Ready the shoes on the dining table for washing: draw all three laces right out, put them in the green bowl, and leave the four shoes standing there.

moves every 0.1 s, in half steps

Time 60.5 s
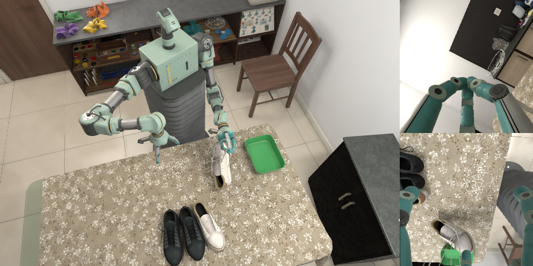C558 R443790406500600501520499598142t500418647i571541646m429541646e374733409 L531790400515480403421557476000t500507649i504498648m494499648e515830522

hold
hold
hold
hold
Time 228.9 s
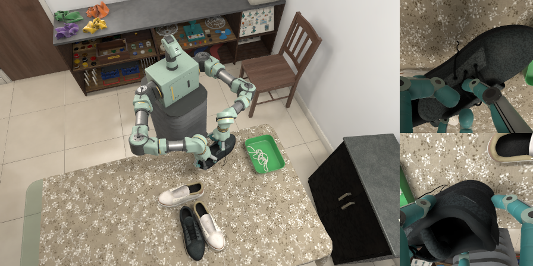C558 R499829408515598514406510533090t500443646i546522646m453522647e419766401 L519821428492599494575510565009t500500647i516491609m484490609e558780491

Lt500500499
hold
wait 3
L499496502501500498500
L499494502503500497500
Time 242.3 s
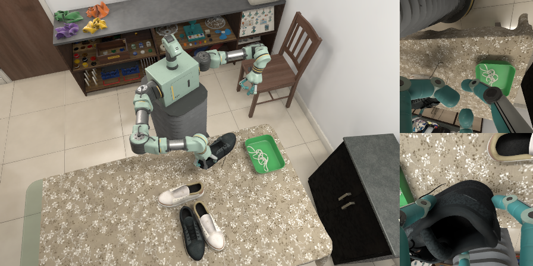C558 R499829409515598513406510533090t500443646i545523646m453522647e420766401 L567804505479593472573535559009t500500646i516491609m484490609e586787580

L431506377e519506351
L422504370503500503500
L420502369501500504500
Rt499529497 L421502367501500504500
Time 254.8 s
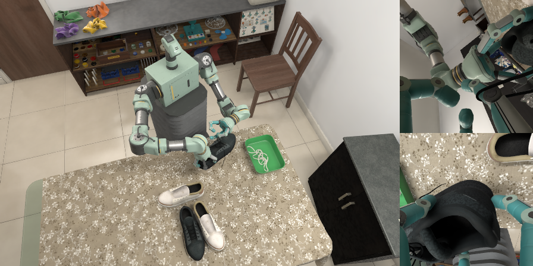C558 R499829408515598513406510533090t500443647i545522646m453522647e420766400 L508795424426501433510599491009t500500646i516491609m484490609e539848507

L498484512
L498484512
L496484511
L496482511
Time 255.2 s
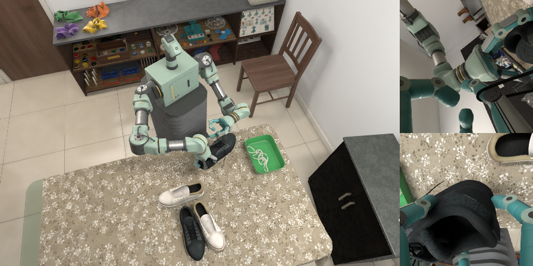C558 R499829408515598514406510533090t500443647i545522646m453522647e420766400 L508793425426501433510599491009t500500646i516491609m484490609e540847508

L496482511498502499500
L496482511
L496482511
L497482510
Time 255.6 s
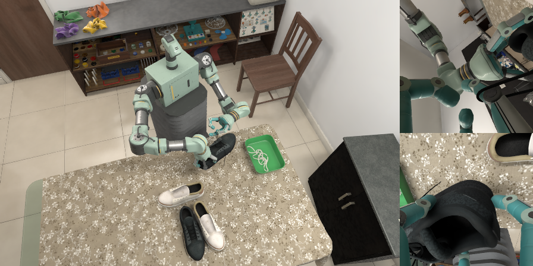C558 R499829408515598514406510533090t500443647i545522646m453522647e420766400 L507791426425501434510599490009t500500646i516491609m484490609e541846507

L497482510
L499482510
L498482512498500499500
L498482512
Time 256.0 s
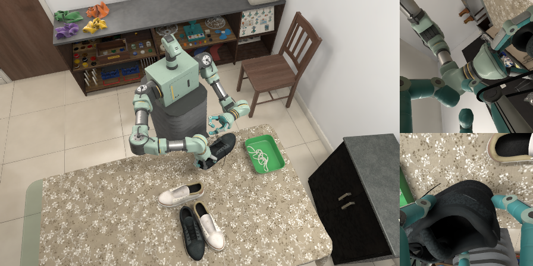C558 R499829408515598514406510533090t500443647i545522646m453522647e420766400 L507789427425501434510599490009t500500646i516491609m484490609e543845507

L496482511
L496482511
L496482511
L496482511
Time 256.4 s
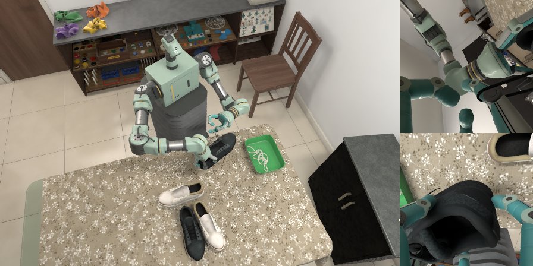C558 R499829408515598514406510533090t500443647i546522646m453522647e419766400 L507786428425501434510599489009t500500647i516491609m484490609e544844507

L496482511
L496482511498500499500e500494494
L496482511t500499500e500494494
L496482511e500492494
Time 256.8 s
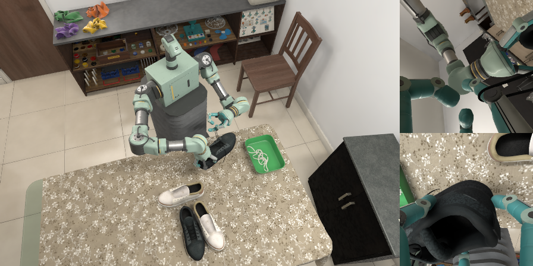C558 R499829408515598514406510533090t500443647i546522646m453522647e419766400 L506784430425500434511599489010t500501647i516491609m484490609e544843506

Le504492495
L498490508
hold
hold
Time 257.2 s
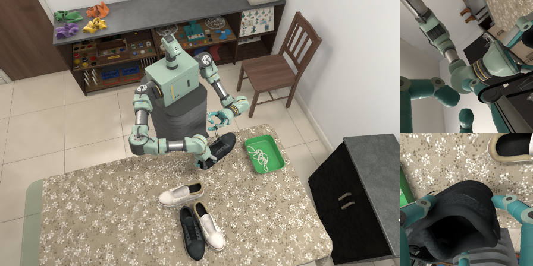C558 R499829408515598514406510533090t500443647i546522646m453522647e419766400 L506783430425500434511599488009t500501647i516491609m484490609e545842506

hold
Lt500498500
hold
L498494506501500498500t500498499
L497490510
L494488513499498497500
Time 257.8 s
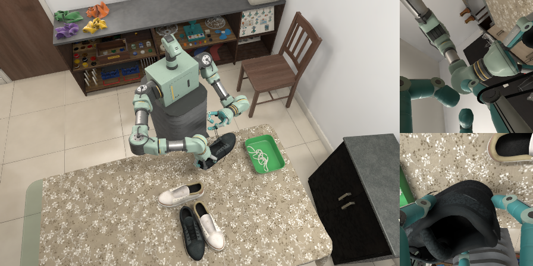C558 R499829408515598514406510533090t500443647i546522646m453522647e419766400 L506783431425501434511599489009t500499647i516491609m484490609e545842506

L493486515499498497500
L491486516
Rt499529496i482486497 L491486516499500497500t500500499
L491486516
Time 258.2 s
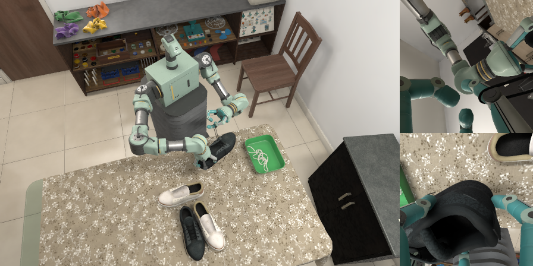C558 R499829408515598514406510533090t500443647i546522646m453522647e419766400 L505781432426501433512599488009t500500646i516491609m484490609e546841506

L493486515499500496500
L493488515
L493488515
L491488516t500498500
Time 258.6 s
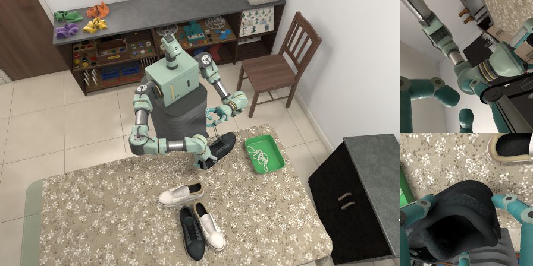C558 R499829408515598514406510533090t500443647i546522646m453522647e419766400 L504780434426502433514598488009t500501646i516491609m484490609e547840506

L491486516499500497500
L491486516
L491486514499500497500
L491486514e502492494
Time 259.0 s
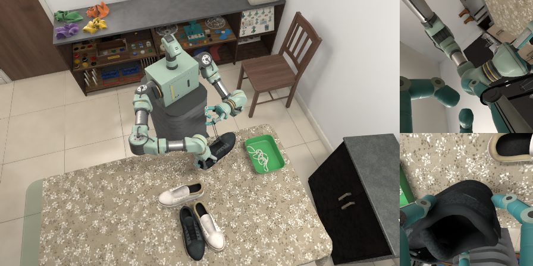C558 R499829408515598514406510533090t500443647i546522646m454522647e419766400 L502778436426502433515598487009t500500647i516491609m484490609e548840506

L493486515499500497500e502492494
L493486517t500498499e502490494
L493486517499500497500
L491486516
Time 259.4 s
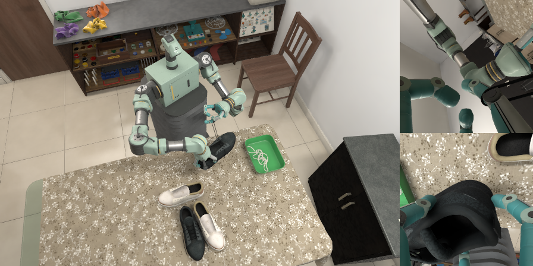C558 R499829408515598514406510533090t500443647i546522647m454522647e419766400 L501777438426503433516598486009t500500647i516491609m484490609e548839506

L491486516499500496500
Rt499529496i480487496 L491486514
L493486515
L493486515t500498499
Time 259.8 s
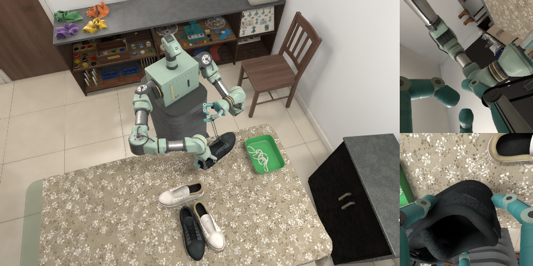C558 R499829408516598514406510533090t500443647i546522647m454522647e419766400 L500776439426504433517598486009t500500647i516491609m484490609e550837506

L493486517501498498500
L491486516
L491486516499498497500
L491486516499500497500
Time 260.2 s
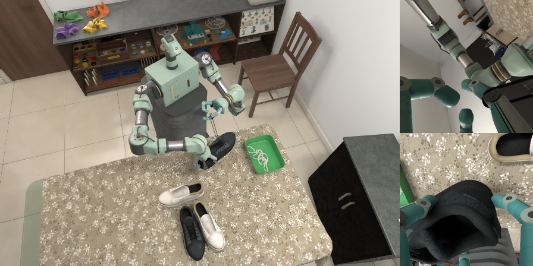C558 R499829408516598514406510533090t500443647i546522646m454522647e419766400 L499774441426504433518597486009t500500647i516491609m484490609e551836506

L493486517
L493486517501500496500
L493486515
L491486516
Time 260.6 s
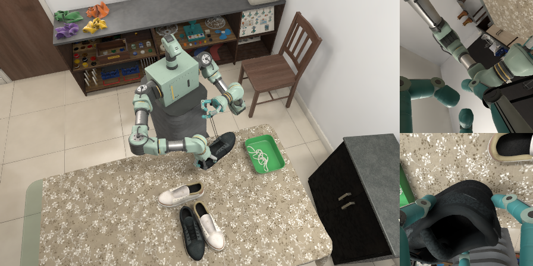C558 R499829408516598514406510533090t500443647i546522646m454522647e419766400 L498772443426505433519597486009t500500647i516491609m484490609e552835506

Rt499530495i479488496 L491486516499500497500
Rt499529496 L491486516
L491486514499500497500
Rt499528496m527475491 L493486515
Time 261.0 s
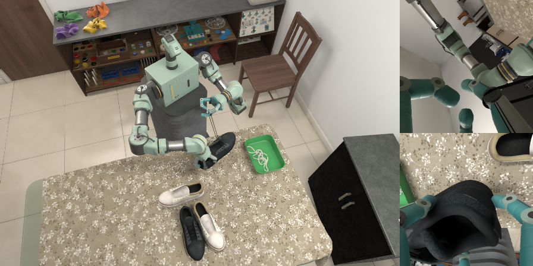C558 R499829408515598514406510533090t500443647i546522647m454523647e419766400 L497771444426505433520597485009t500500646i516491609m484490609e553833505

L493486515499498496500e502488492
Rt499528496m528474490 L493486517t500499500e504488495
Rt499529496 L491486516
L491488516
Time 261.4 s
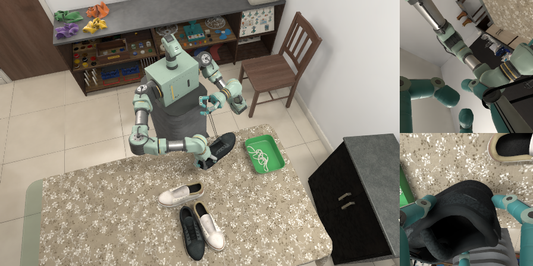C558 R499829408515598514406510533090t500443647i546522646m454523647e419766400 L496769446427506432522596485009t500500647i516491609m484490609e554831505

Rt499528496 L491488514501500498500
L493488515
L493488515499500496500
L493488515
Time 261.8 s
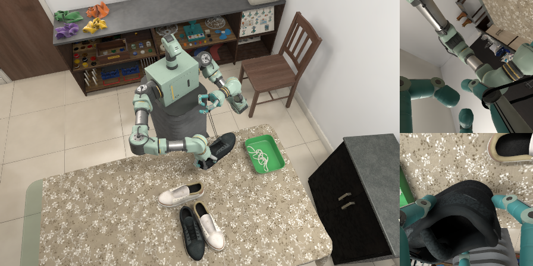C558 R499829408515598514406510533090t500443646i546522646m454523647e419766400 L495768448427507432523596485009t500499647i516491609m484490609e555829504

L491486516
L491488514
hold
hold
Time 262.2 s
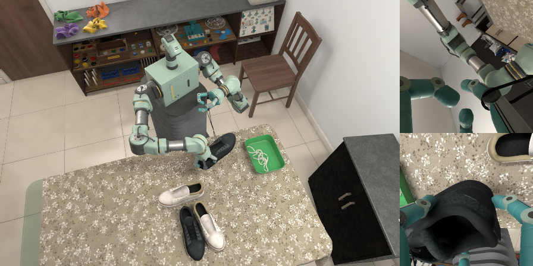C558 R499829408515598514406510533090t500443646i546522646m453522647e420766400 L494767449427507432524596485010t500499647i516491609m484490609e556827504

L498496506t500501500
hold
hold
hold
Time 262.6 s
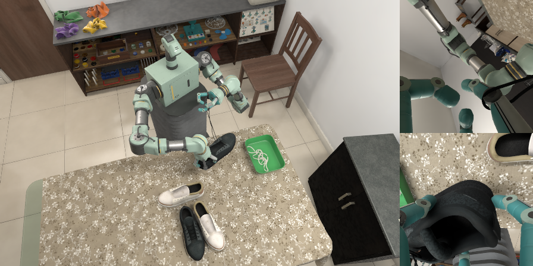C558 R499829408515598513406510533090t500443646i546522646m453522647e420765400 L493767449427507432524596485009t500500647i516491609m484490609e557827504

hold
hold
hold
hold
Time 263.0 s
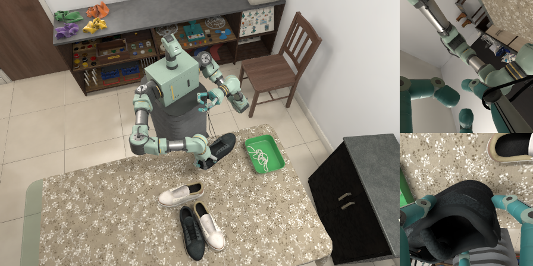C558 R499829408515598513406510533090t500443646i546522646m453522647e420765400 L493767449427507432524596485009t500500647i516491609m484490609e557827504

hold
hold
hold
hold
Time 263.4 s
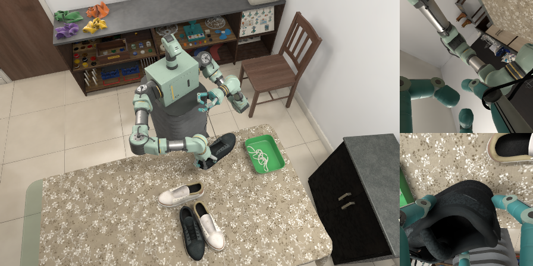C558 R499829408515598513406510533090t500443646i546522646m453522647e420765400 L493767449427507432524596485009t500500647i516491609m484490609e557827504

hold
hold
hold
hold
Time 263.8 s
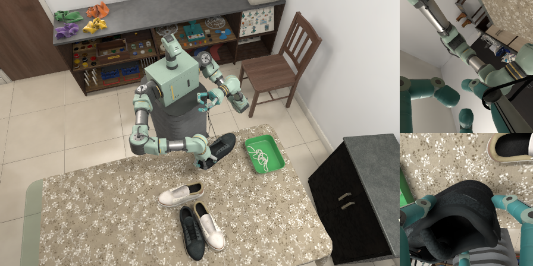C558 R499829408515598513406510533090t500443646i546522646m453522647e420765400 L493767449427507432524596485009t500500647i516491609m484490609e557827504

hold
hold
hold
hold
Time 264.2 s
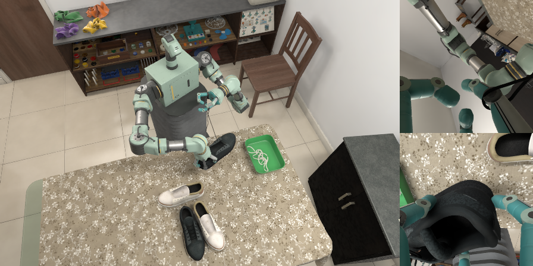C558 R499829408515598513406510533090t500443646i546522646m453522647e420765400 L493767449427507432524596485009t500500647i516491609m484490609e557827504

hold
hold
hold
hold
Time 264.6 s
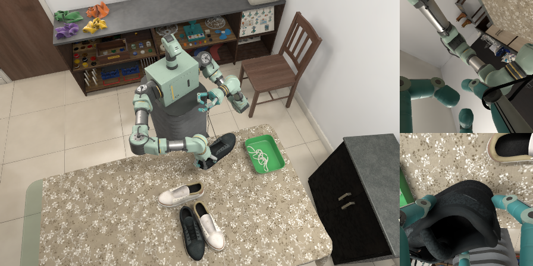C558 R499829408515598513406510533090t500443646i546522646m453522647e420765400 L493767449427507432524596485009t500500647i516491609m484490609e557827504

hold
hold
L519500521509496490500
L538504538518494483500e570444544
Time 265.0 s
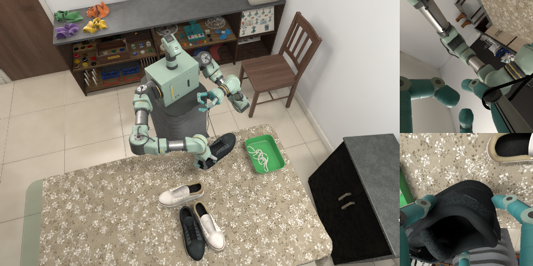C558 R499829408515598513406510533090t500443646i546522646m453522647e420765400 L494767450427508432524596485009t500500647i516491609m484490609e557827504

L559508557529490474500e602412569
L571510567535490471500e605396584
L577512573540488469500e605388599
L578512576540488467500e591384603
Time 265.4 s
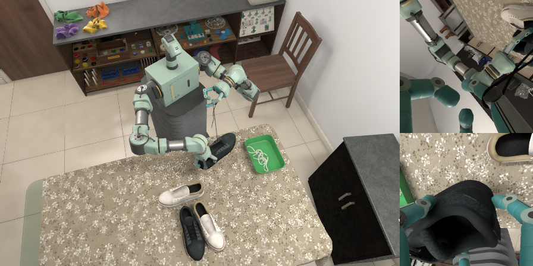C558 R499829408515598513406510533090t500443646i546522646m453522647e420766400 L505770459434532432539592505009t500500647i516491609m484490609e573812516

L579514574542488467500
L579514574540488467500
L583518575540488469500
L589522581537490470500e541424614
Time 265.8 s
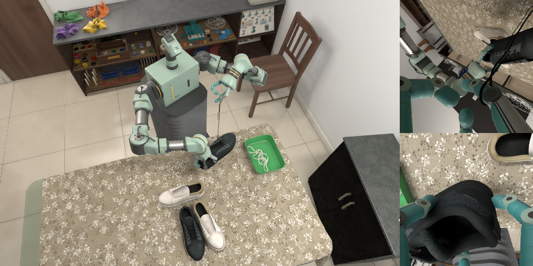C558 R499829408515598514406510533090t500443646i546522646m453522647e420766400 L516773469444553436552582523009t500500647i516491609m484490609e584796532

L598528588534492473500e531448619
L605534593529494476500e523472625
L610538595526496477500e515484629
L612540595526496479500e508488631
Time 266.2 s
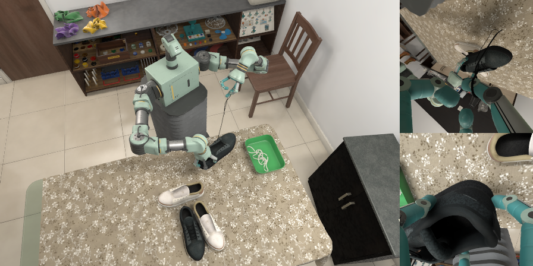C558 R499829408515598513406510533090t500443646i546522646m453522647e420765400 L534779484456571445561569539009t500500647i516491609m484490609e588789551

L612542595526496479500e501486628
L612542595526496479500e494486622
L610542595526496479500e488478622
Re504502499 L612542595526496479500e478460632
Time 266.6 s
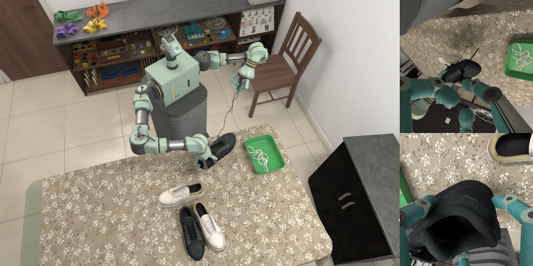C558 R499829408515598513406510533090t500443646i546522646m453522647e420766400 L551786498464581454567556548009t500500647i516491609m484490609e587787571

Rt499528496i480486496 L612542595526496479500e467444634
L612542595526496479500e464442625
L612542595526496479500e463450602
L609542592525494481500e468468578
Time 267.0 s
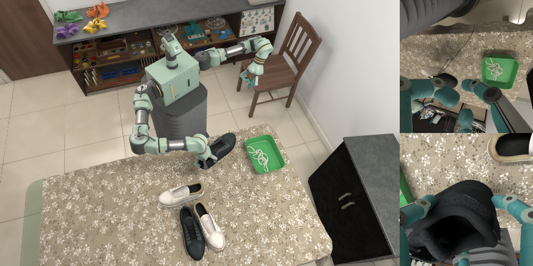C558 R499829408515598513406510533090t500443646i546522646m453522647e420765400 L566792511473589464571544555009t500500647i516491609m484490609e582779590

L592542572523494482500e480482544
L569540541522496484500
L521530486516498488500
L477520434
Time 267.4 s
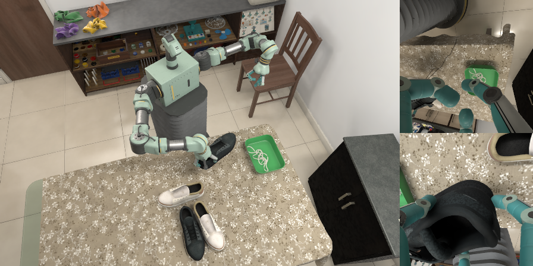C558 R499829408515598513406509533090t500443646i546522646m453522647e420766400 L579799518482595474573531561009t500500647i516491609m484490609e580777596

L441512395507500498500
L422510378504500501500
L415508372503500505500
L413508371
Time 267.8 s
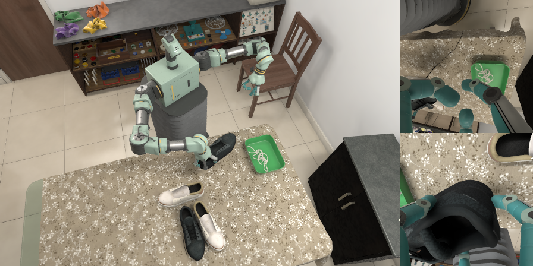C558 R499829408515598513406509533090t500443646i546522646m453522647e420766400 L570801503481595477573529562009t500500647i516491609m484490609e585774580

L413506371501500504500
L413506371499500504500
L413506371501500504500
L414506369
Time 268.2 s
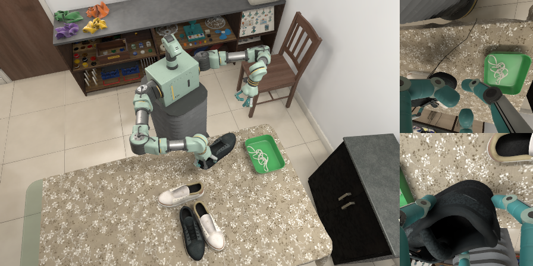C558 R499829408515598513406509533090t500443646i546522646m453522647e420766400 L556802481479595478572531562009t500500647i516491609m484490609e587772559

L414506369501500504500
L416506370
L415508372501498504500e468504353
L415508372501498504500e459508354
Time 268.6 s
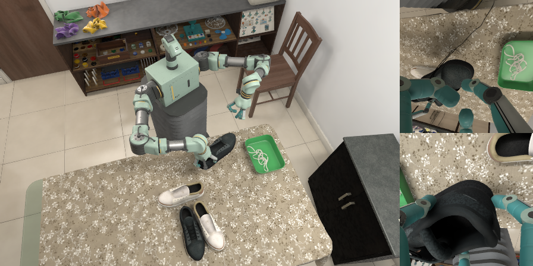C558 R499829408515598513406510533090t500443646i546522646m453522647e420766400 L544804461477595479571531563009t500500647i516491609m484490609e585771537

L415508372501500504500
L415508372499500504500
L417508374499500504500
L421506380499500504500
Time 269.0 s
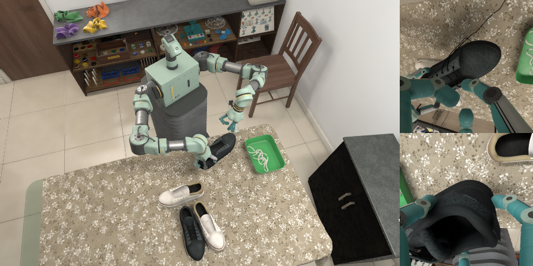C558 R499829408515598513406510533090t500443646i546522646m453522647e420766400 L532805441475595479570532563009t500500647i516491609m484490609e577771516

L435504401
L450502427
L470502457
hold
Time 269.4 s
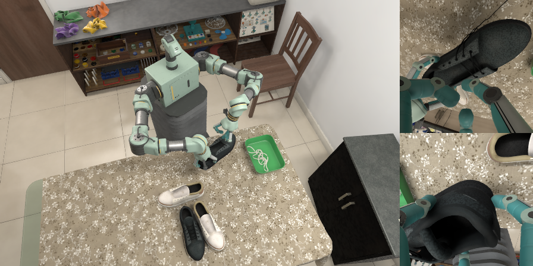C558 R499829408515598513406510533090t500443646i546522646m453522647e420766400 L524806429474594479570533563009t500500647i516491609m484490609e569771503

hold
L497496501499500502500
L499496504
hold
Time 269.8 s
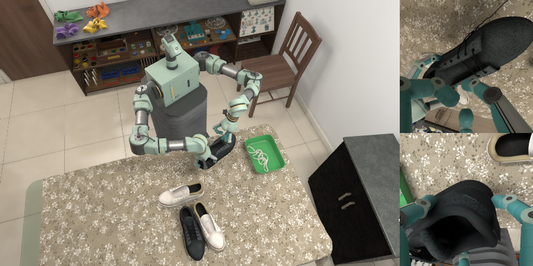C558 R499829408515598513406510533090t500443646i546522646m453522647e420766400 L524806429474594479570534563009t500500647i516491609m484490609e568771502

hold
L497512501510500489500
L494526500518500476500
L490540497528500467500
L489544494531500462500
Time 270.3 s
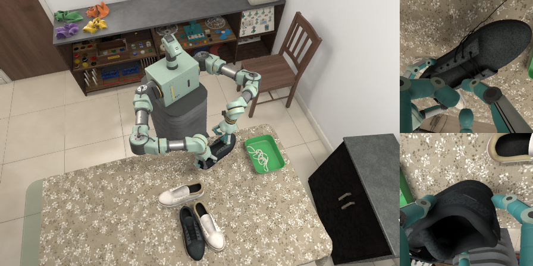C558 R499829408515598513406510533090t500443646i546522646m453522647e420766400 L524809429481597486572523565009t500500647i516491609m484490609e564769499

L489546494534500460500
L490546497531500462500
L494542500522500471500
L497538501
